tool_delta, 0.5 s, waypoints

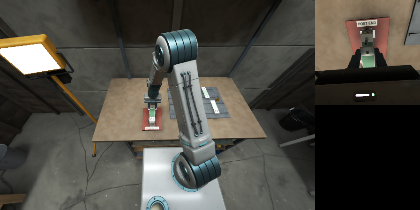R -38 680 474, -7 99 -8, 100 7 2, 35. Base. Camera 795, 0 81 59, 100 0 0

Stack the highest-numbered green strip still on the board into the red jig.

R520497505500500500494 B500500500
